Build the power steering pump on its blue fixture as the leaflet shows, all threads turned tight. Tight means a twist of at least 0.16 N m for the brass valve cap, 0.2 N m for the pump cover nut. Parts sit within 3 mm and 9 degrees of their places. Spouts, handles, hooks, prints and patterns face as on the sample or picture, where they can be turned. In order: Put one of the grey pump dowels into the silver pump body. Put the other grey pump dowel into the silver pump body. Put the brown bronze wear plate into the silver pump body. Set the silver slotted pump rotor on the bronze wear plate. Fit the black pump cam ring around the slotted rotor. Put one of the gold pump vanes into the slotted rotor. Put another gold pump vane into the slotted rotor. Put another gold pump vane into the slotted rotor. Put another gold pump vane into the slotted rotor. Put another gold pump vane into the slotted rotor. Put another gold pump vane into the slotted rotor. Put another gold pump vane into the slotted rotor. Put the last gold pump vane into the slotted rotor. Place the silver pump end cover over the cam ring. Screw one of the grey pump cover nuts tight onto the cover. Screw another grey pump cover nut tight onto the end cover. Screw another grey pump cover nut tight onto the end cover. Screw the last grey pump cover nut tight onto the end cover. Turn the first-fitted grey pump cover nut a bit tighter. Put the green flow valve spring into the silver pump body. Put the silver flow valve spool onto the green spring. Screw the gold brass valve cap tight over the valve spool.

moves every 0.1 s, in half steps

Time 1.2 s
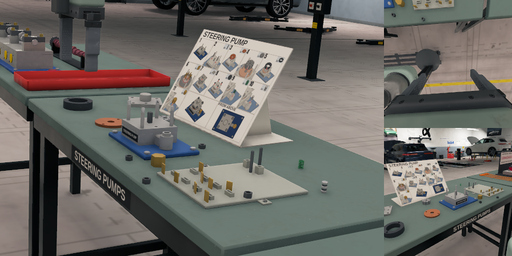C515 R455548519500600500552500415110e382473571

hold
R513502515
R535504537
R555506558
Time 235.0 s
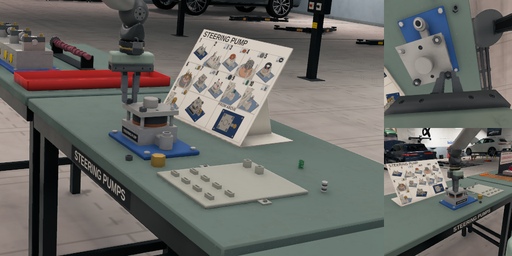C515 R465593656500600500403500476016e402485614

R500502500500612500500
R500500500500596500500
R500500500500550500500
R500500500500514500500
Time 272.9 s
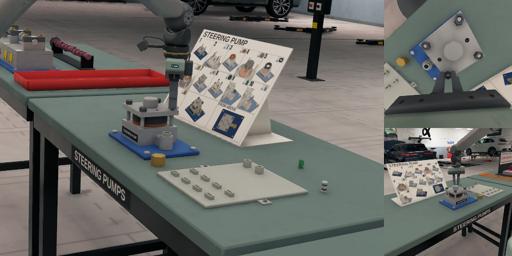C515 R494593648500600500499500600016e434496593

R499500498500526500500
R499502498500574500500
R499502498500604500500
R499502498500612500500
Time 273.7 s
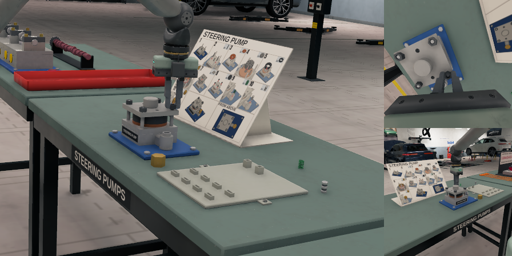C515 R494593648500600500599500512016e428493602

R499502498500612500500
R499502498500612500500
R499502498500612500500
R499502498500614500500e481500532
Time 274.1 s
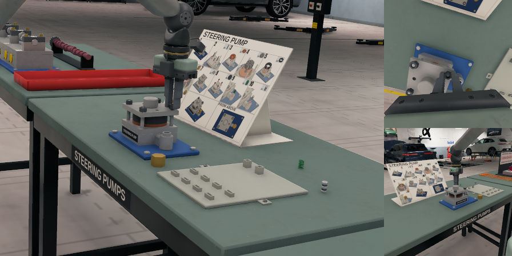C515 R494593648500600500573500432016e425493607

R499502498500614500500
R499502498500612500500
R499502498500612500500
R499502498500612500500
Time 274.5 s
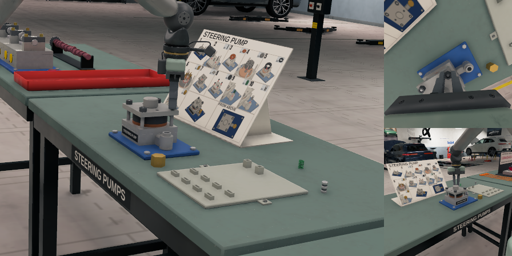C515 R494593648500600500495500400016e421494614

R499502498500612500500
R499502498500614500500
R499502498500614500500
R499502498500612500500
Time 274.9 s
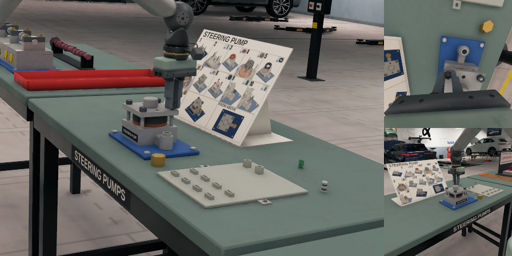C515 R494593648500600500420500440016e418495619

R499502498500612500500
R499502498500612500500
R499502498500612500500
R499502498500612500500
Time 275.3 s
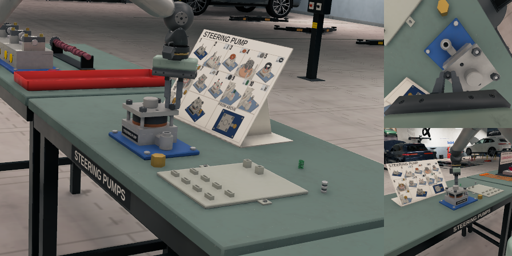C515 R494593648500600500401500511016e415497626

R499502498500588500500
R499500498500540500500
hold
R499500498500500500500
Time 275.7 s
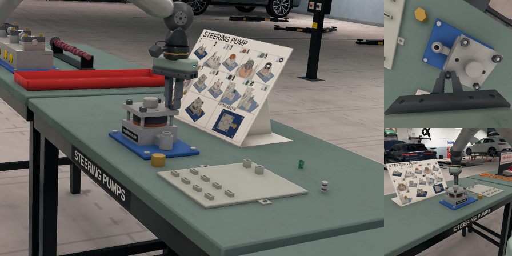C515 R494593648500600500413500549016e414498629

hold
R499500498500498500512
hold
hold
hold
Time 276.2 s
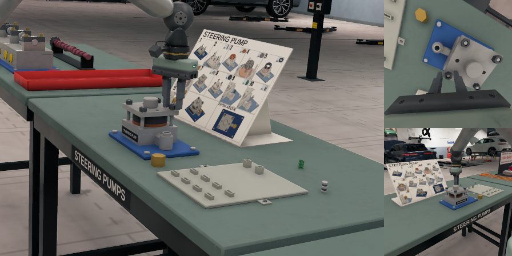C515 R494593648500600500413500549028e414498628

R500502500500474500500
R500502500500428500500
R500500500500398500500
R501498502500388500500
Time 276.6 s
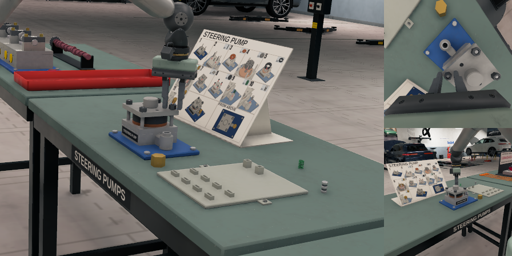C515 R494594648500600500400500504028e415497625

R501498502500386500500
R500500500500388500500
R500500500500388500500
R500500500500388500500
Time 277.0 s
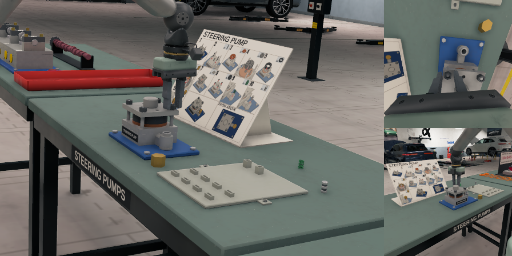C515 R494593648500600500433500426028e419495618

R500500500500388500500
R500500500500388500500
R500500500500386500500
R500500500500388500500
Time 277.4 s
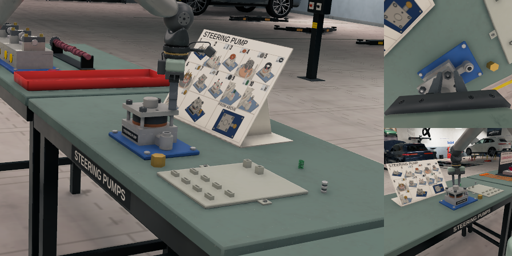C515 R494593648500600500514500401028e422493612

R500500500500388500500
R500500500500388500500
R500500500500388500500
R500500500500388500500
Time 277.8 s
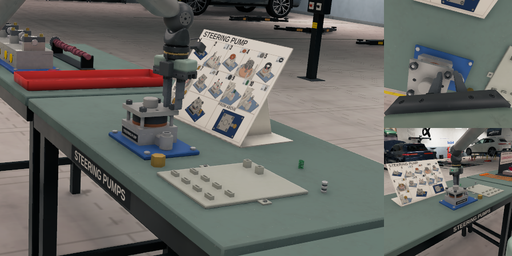C515 R494593648500600500585500447028e425493606

R500502500500386500500e511502482
R500502500500386500500
R500500500500388500500
R501500497499388498500
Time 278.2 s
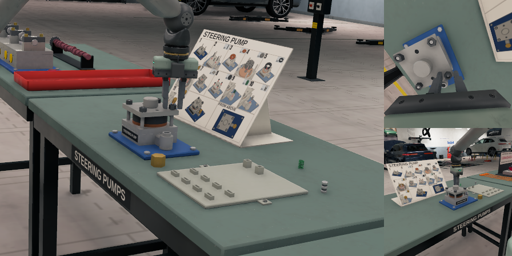C515 R494593648500600500598500520028e428494602

R500500500499388498500
R498500501500388500500
R500500500500388500500
R500500500500388500500
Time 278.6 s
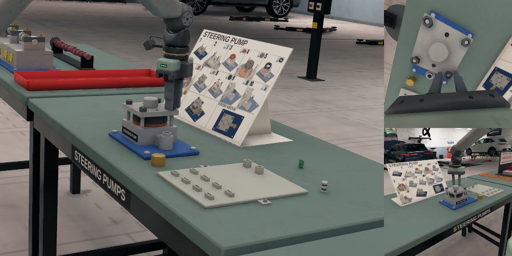C515 R494593648501600500538500592028e432495596

R500500500498412501500
R500500500500460500500
R500500500500490500472
hold
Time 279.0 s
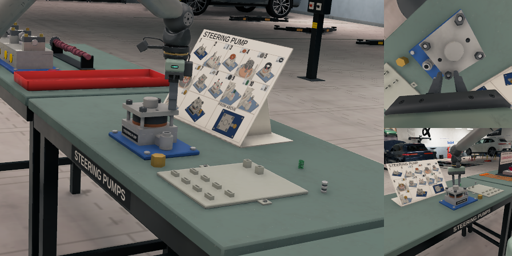C515 R494593648500600500499500600022e434496593

hold
hold
R499500498500528500500
R499500498500574500500
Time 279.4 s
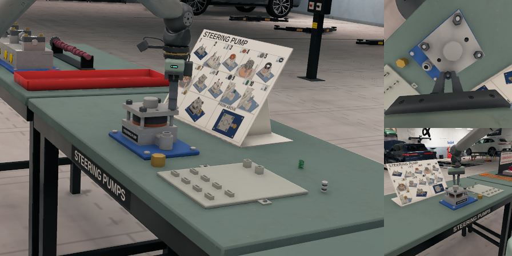C515 R494593648500600500501500600016e433495594

R499500498500604500500
R499500498500612500500
R499500498500614500500
R499500498500614500500
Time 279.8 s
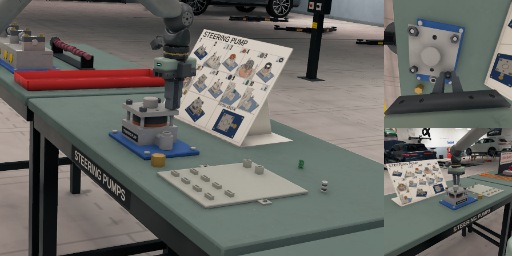C515 R494593648500600500578500562016e430494599

R499500498500614500500
R499500498500614500500
R499500498500614500500
R499500498500614500500
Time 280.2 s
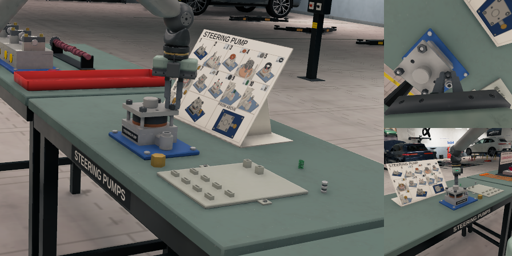C515 R494593648500600500598500480016e426493605

R499500498500612500500
R499500498500612500500
R499500498500614500500
R499500498500614500500
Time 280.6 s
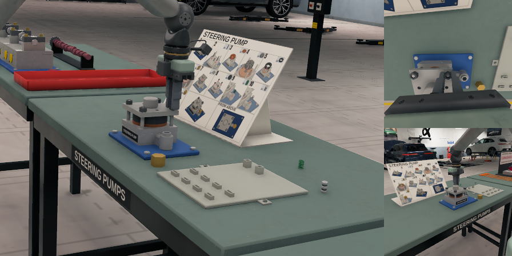C515 R494594648500600500548500412016e423494610

R499500498499614498500
R499500498499612498500
R499500498500612500500
R499500498500614500500
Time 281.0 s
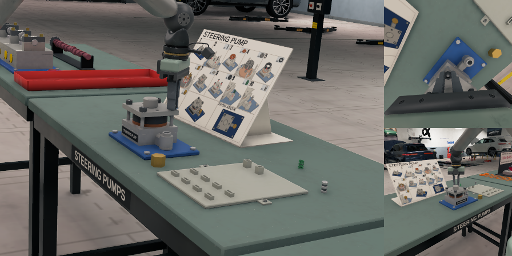C515 R494594648500600500463500407016e420494616

R499500498500614500500
R499500498500612500500
R499500498500612500500
R499500498500614500500e483512537
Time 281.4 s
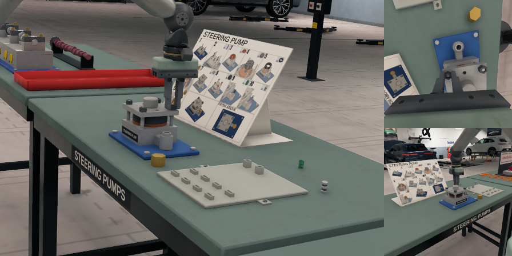C515 R494594648500600500405500468016e417496622

R499500498500614500500
R499500498500612500500
R499500498500586500500
R499500498500542500500
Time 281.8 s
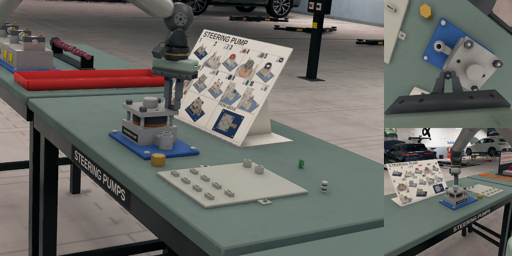C515 R494594648500600500411500545016e414498629

hold
hold
R499500498500498500512
hold
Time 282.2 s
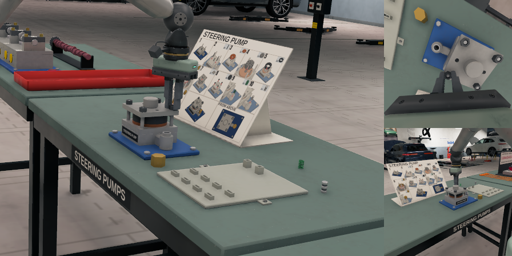C515 R494594648500600500413500550027e413499629

hold
hold
R501500502500492500500
R500500500500452500500
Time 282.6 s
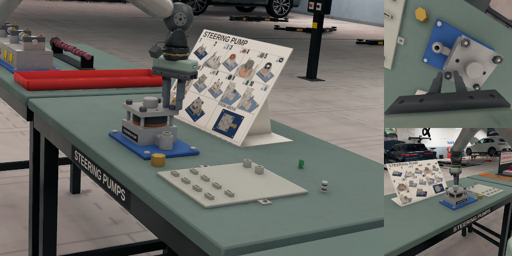C515 R494594648500600500412500547028e414498629

R500500500500408500500
R500500500500390500500
R500500500500388500500
R500500500500388500500
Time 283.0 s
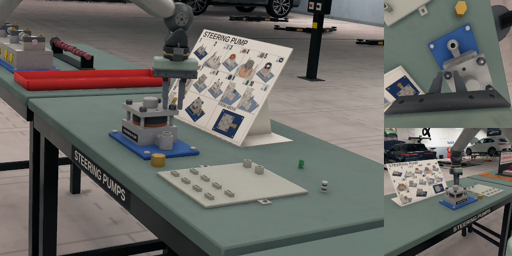C515 R494594648500600500402500482028e416496623

R500500500500386500500
R500500500500386500500
R500500500500388500500
R500500500500388500500
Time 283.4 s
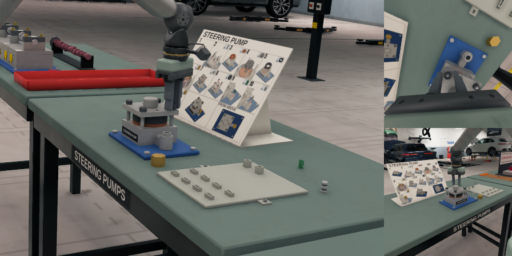C515 R494594648500600500461500408028e420494616

R500500500500388500500
R500500500500388500500
R500500500500388500500
R500500500500388500500
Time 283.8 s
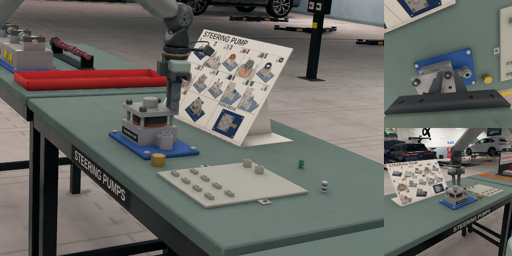C515 R494594648500600500545500411028e423493610

R500500500500388500500
R500500500500388500500
R500500500500386500500
R500500500500388500500
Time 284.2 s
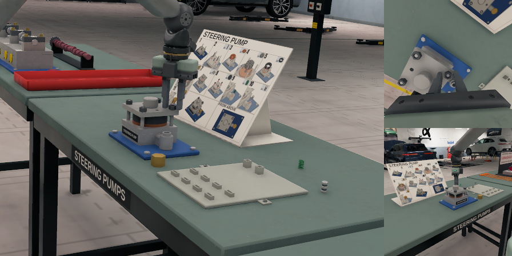C515 R494594648500600500597500477028e426493605

R500500500500388500500
R500500500499388498500
R500500500499388498500
R500500500500386500500
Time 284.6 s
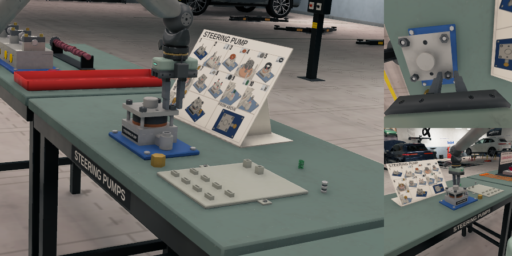C515 R494594648501600500580499559028e430494599

R502500499500386500500
R500500500500388500500
R498500501500396500500
R500500500500436500500
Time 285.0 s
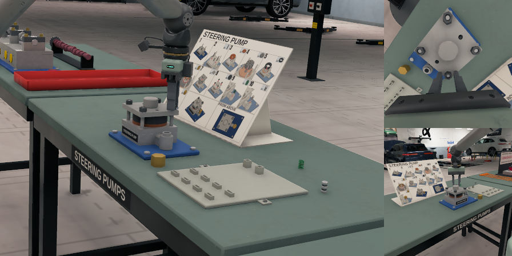C515 R494594648500600500508500600028e434495593

R500500500500480500472
R500500500
hold
hold
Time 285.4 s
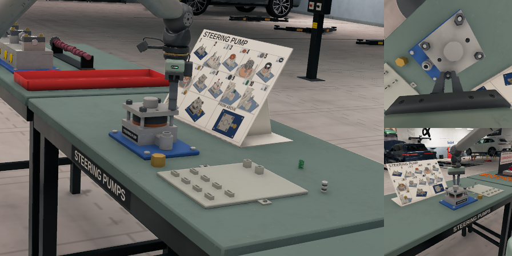C515 R494594648500600500499500600016e434496593

R499500498500508500500
R499500498500548500500
R499502498500592500500
R499502498500612500500
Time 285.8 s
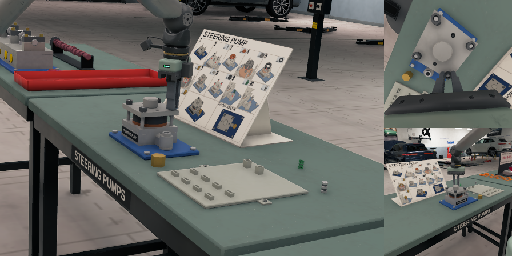C515 R494594648501600500534500594016e432495595

R499502498500614500500
R499502498500614500500
R499502498500614500500
R499502498500614500500
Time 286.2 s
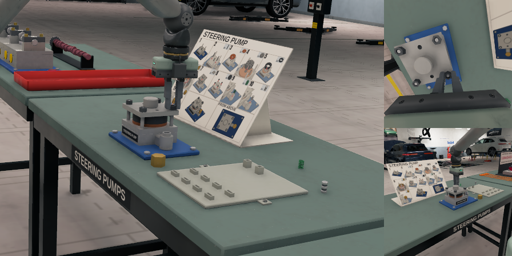C515 R494594648500600500597500524016e429494601

R499502498500614500500
R499502498502614499500
R499502498502614499500
R499502498500614500500e481500532
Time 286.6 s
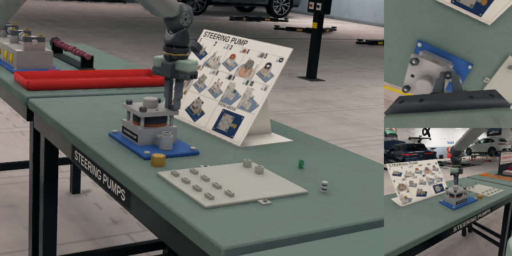C515 R494594648500600500580500440016e425493606

R499502498500614500500
R499502498500614500500
R499502498500612500500
R499502498500612500500
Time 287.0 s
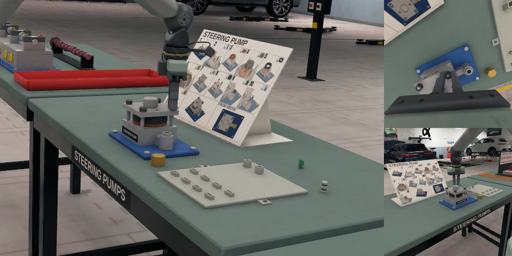C515 R494594648500600500517500402016e422494613

R499502498500614500500
R499502498500614500500
R499502498500614500500
R499502498500614500500
